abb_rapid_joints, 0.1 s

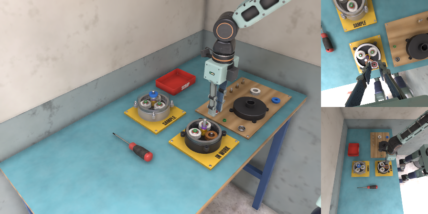R joints 18 26 31 110 -18 48 22, 478 57 1012, 1 0 -100, 0 -100 0, 25. Torso joints 417. Base. Camera 83 720 1583, 56 -57 -60, -72 -70 -1
MoveAbsJ [18.2,26.3,31.2,110.3,-18.0,47.9,22.3], vmax, fine, tool0;
g_MoveTo 25.0;
Set_torso [417.0];
Set_base [0.0,0.0,0.0];

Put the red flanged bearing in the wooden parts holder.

MoveAbsJ [21.5,29.3,29.5,106.1,-18.7,49.1,17.1], vmax, fine, tool0;
g_MoveTo 0.4;
